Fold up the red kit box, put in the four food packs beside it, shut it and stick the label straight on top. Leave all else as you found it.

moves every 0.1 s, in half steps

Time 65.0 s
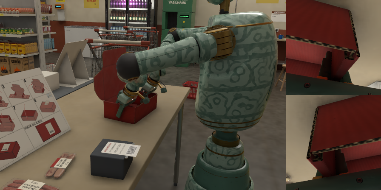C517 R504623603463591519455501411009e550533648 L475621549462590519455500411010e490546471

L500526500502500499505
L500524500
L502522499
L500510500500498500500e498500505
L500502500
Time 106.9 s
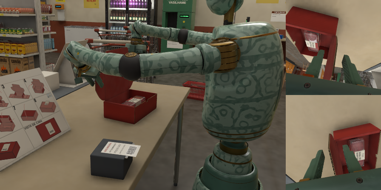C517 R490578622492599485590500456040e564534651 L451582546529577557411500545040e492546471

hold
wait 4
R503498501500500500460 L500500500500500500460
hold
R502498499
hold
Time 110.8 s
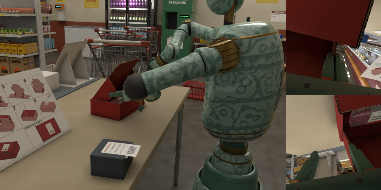C517 R504587614434569530461504408064e570521654 L463596557412520542457503410002e497562467

R490440519517452472500e558448523 Le499494503
R467436491519438464500e527450499
R461436478522432461500
R460434477523430460500
R462434477524430461500
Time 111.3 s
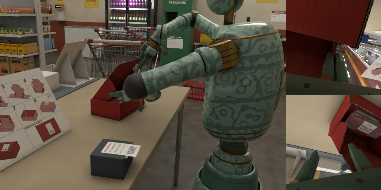C517 R496571611449585511521525405064e577509655 L464596557412520543457503410002e497562467

R463434479523430460500
R464436481523430460500
R463436479522430461500
R464438476523432462500
R459450463519442469500
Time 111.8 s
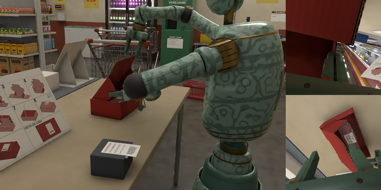C517 R486554605477597506579522443064e564503641 L463596557412521542458503409002e497562467

R453468439512460477500
R452496421508478486500
R457518414
R477538433503498501500
R503552460
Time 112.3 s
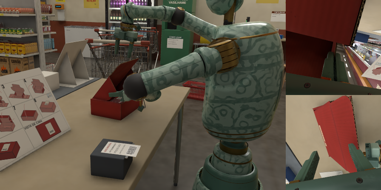C517 R477557587485599508588517457064e549505620 L463596557412520542457502410003e497562468

R522556481
R527554487
R525554488
R520560491
R510562497e496520509
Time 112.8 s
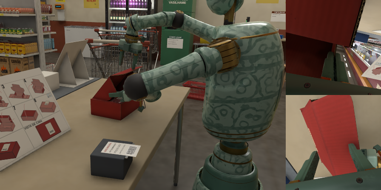C517 R483571584484598507588517456064e549509624 L464596557412520542457502410002e497563468

R495562503
R484560509502500499500
R477558513501500497500
R474552515497502495500
R475546516494502489500
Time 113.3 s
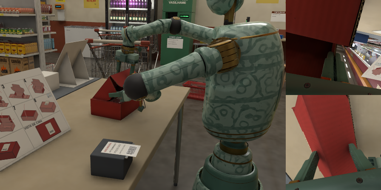C517 R479584586488599506589513456065e546518623 L464597557412520542457501410003e497562468

R480536513496500489500
hold
hold
R499508503
hold
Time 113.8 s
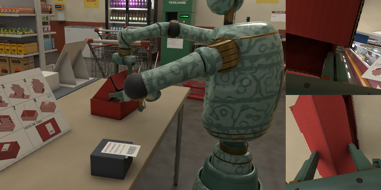C517 R477587587492600504589509456065e543522620 L463597557412521542457502410003e496562467

hold
R496506509502496504490 L501498502500500500516
R492506514503494505490 L505498502498498501500
R495504512502494504493 L515500498
R499504510501498502500 L527506492
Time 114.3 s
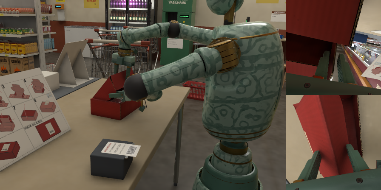C517 R475587588490599504591511460055e544522621 L465597557411521541458501409019e497563468

L539512483
L543514479
L529510475
L508506468e503494473
L479502445e500470450
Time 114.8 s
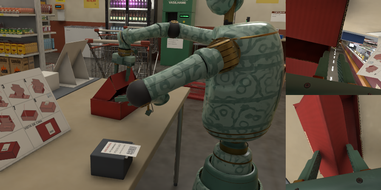C517 R475587588489599504591512460054e544522622 L472599550411521541458501409019e499567463

R502504504503500501500 L460498431e503458432
R505512502507500508500 L467496449
R512520500510500518500 L487498480
R517528498512500525500 L499500498
R519532497514500529500
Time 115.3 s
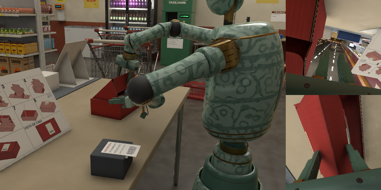C517 R478591587475596511588527461054e546521625 L466599541411521541458501409019e500561453

R517532498514502529500e509486511
R517534498514502529500
R515536498514500529500
R512534498514500529500
R511532499514500525500
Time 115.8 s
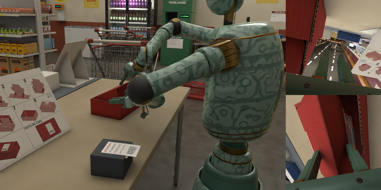C517 R481599586450584522576555466055e547519627 L466599541411521541458501409019e500561453

R509528500512500521500
hold
R503508501502500504500
hold
R503502501
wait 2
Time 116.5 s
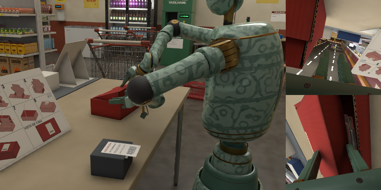C517 R481602586444579525572561468055e546521625 L466599542411521541458501409019e500561453

hold
L501498502
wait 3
R514502497494500489511
R523502492489500476500
R521498493482500460500
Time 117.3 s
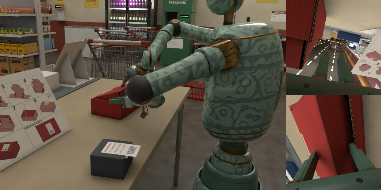C517 R484602585453586521578552465067e546521626 L466599542411521541458501409019e500561453

R517498493476500445500
R512502493473500442500
R509510495475500447500
R507518496480500461500
R505522497487500473500
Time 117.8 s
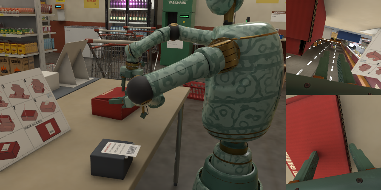C517 R487604584494600502591506459066e545526626 L466599542411521541458501409019e500561453

R504524498493500483500
R502524499
R502516499499500498500
R500504500
R500482500
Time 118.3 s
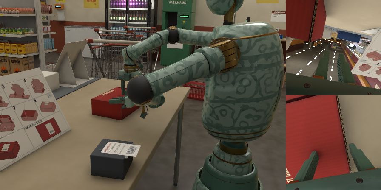C517 R487607583500600500591500459066e544530624 L466599542411521541458501409019e500561453

R502464499
R502468499
hold
hold
hold
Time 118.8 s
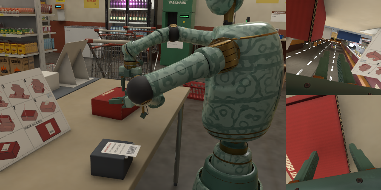C517 R487602583500600500591500459066e544527625 L466599542411521541458501409019e500561453

R502484499500500500460 L502500499500500500512
R502470499500500500460
R500474500500500500460
R501488502500500500466
hold
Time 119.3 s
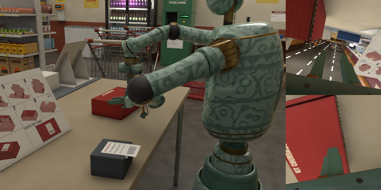C517 R487598583500600500591500459000e545525625 L466599542411521541458501409031e500561453

hold
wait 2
B497498504
B490492515
B479484530
B470476545
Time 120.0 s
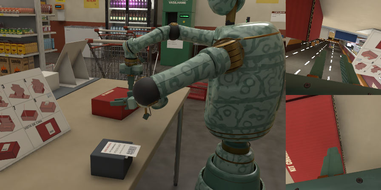C517 R490598580500600500593500463000e546525623 L470600537410521537462501408031e508561450

R506496499 B463470556
B459466562
B458466562
B462469557
B468474548
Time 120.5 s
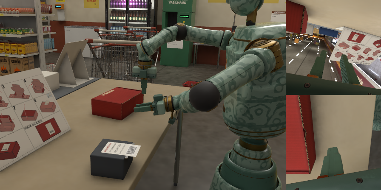C517 R507598562500600500599500483000e552525616 L497599516404521518482501402031e551561439

B476481535
B487491518
hold
hold
hold
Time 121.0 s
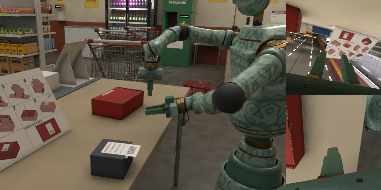C517 R512598557500600500599500490000e554525615 L505599511403521511489501401031e565561438

hold
hold
L500500500
hold
hold
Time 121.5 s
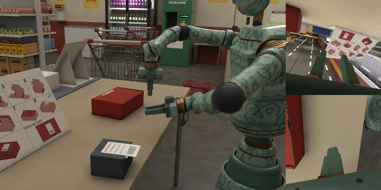C517 R512598557500600500599500490000e554525615 L505599511403521511488501401031e565561438

hold
R471496539488524502500 L503498455472510499500
R440492577476548506500 L505496410443520497500e539426430
R424488599469560510500 L507494389430524498500
R425486601468562513500 L508496386429524500500e581438419
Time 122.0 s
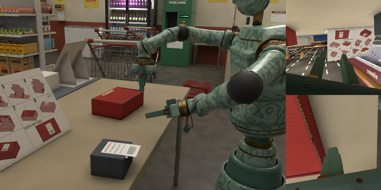C517 R500596573492598484591500458000e556527627 L506599494405527515476464410031e572550427

R425488603470564516500 L509498383430526502500e602464423
R426488602473566522500 L507498384432526505500e611478432
R425488603475566525500 L507498384432526510500
R424488606477568529500 L507498384432526513500
R424488606482568530500e524498539 L508498386432526517500
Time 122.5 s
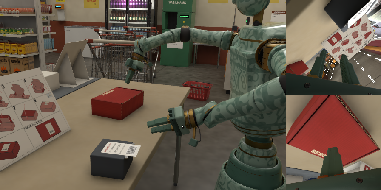C517 R480594600460589477550500414000e564530646 L508598464406530518465417456031e599543411

R427488600484564529500e516494525 L509498383433526519500
R456490561491540521500 L508498386435524522500
R485496522 L507500393439522522500
L506500433462514514500
R500498500 L503500473485506506500
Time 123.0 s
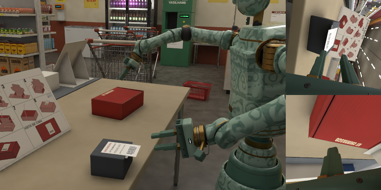C517 R472593610445582484529500404000e566529649 L510599440405524521476403505031e615541407

hold
hold
hold
L500498500500500500500
L490512499502500508500
L472538499505500525500
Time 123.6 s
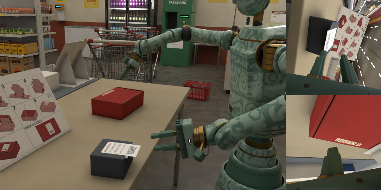C517 R472593610445582484529500404000e566529649 L509599439405522521478402505031e614541407

L458550507506502531500e399534524
L453536514505502522500e414538527
L457518513504500511500e445528521
L462502510
L472500507
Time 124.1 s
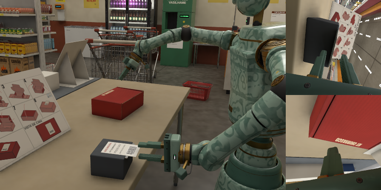C517 R472593610445582484529500404000e566529649 L498607442403505523495400501031e595549413

hold
hold
hold
hold
R500500500 L500500500500500500470
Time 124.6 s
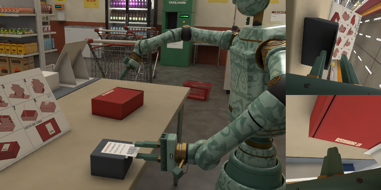C517 R472593610445582484529500404000e566529649 L496607442403505523495400501031e594549413

hold
hold
L503496501
L503478501
L503456501
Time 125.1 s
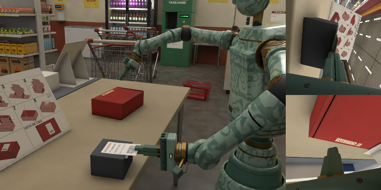C517 R472593610445582484529500404000e566529649 L496605442403505523495400501000e594548413

R502498499 L501434502
L500424509
L495440541500502500500
L492462580500504500500
L488482614500506500500e454504516
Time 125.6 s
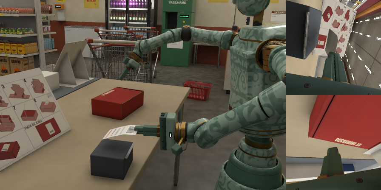C517 R472593610445582484529500404000e566529649 L495591450403506524494400501000e599544411

L487494633500506500500e430508527
L486502640500506500500e418516538
L487504638499506498500e416518546
L488502639499506498500e415518554
L488500639e414522564
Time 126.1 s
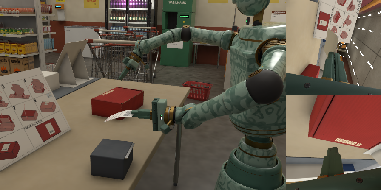C517 R472593610445582484529500404000e566529649 L491591486404507529494400502000e579547421

L487502642500506500500e415526574
L488502639500506500500e422526582
L488500639500506500500e427526591
L490502638499506498500e436526595
L488502639499506498500e441524601
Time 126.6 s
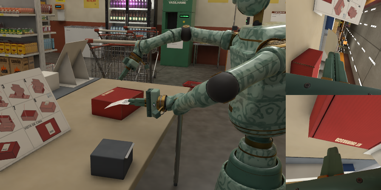C517 R472593610445582484529500404000e566529649 L488592522406507533493400502000e559554443

L486500640499506498500e450522608
L488500639499506498500e457520613
L487498638500506500500e466516617
L489500637500506500500e474514619
L487500638500506500500e485510625
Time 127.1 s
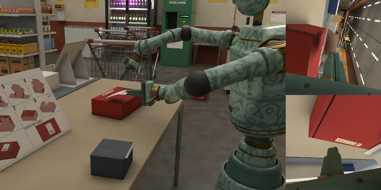C517 R472593610445582484529500404000e566529649 L484592559408508538493400503000e549560473

L487500638499506498500e495508628
L488498628499506498500e505504621
L494500581e508502576
L499500528e504500528
hold
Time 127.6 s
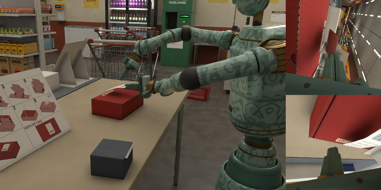C517 R472593610445582484529500404000e566529649 L481592584409509541492400504000e549561497

L500498496
hold
hold
R480512452500502500500 L503522496499502498500
R461526405 L503544494
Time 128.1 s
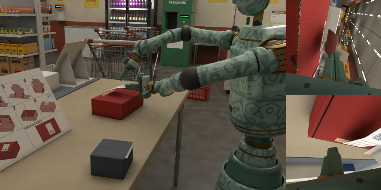C517 R471594607445582484528500404000e564530646 L481594584410510541491400504000e549561496

R459544392 L505548493
R470552416 L508536493
R485548451 L509518500499500498500
R495540478
R498522492
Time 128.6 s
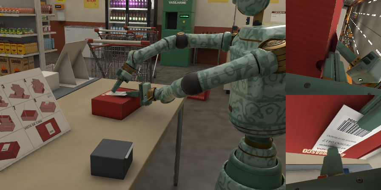C517 R464605589445582484528500404000e556539629 L482602583410511542490401505000e551566497

R499508498
hold
hold
L502496499500500500514
L502492499
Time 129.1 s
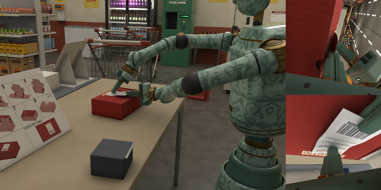C517 R464606589445582484528500404000e556539629 L482602583410511542490401505001e551566497

L502492499
hold
hold
hold
hold
